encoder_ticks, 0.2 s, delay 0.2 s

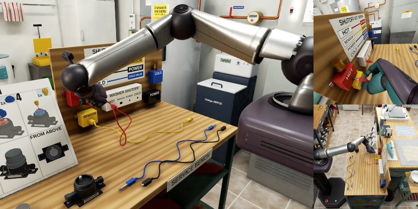R joints -8 78 58 69 67 -93 4, 680 236 163, 71 2 -70, -1 -100 -4, 2, tips 14 34 125, 16 58 126, 7 45 64, -10 43 56, -22 42 51. Torso joints 824. Base. Camera -41 624 467, 64 -68 -37, -72 -69 2
1957,2931,2708,2829,2807,984,2097,2,14,34,125,16,58,126,7,45,64,-10,43,56,-22,42,51,824,0,0,2048

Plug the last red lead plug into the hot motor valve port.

1955,2935,2705,2808,2804,999,2076,0,16,47,122,17,46,122,7,45,63,-10,43,56,-21,42,52,824,0,0,2048
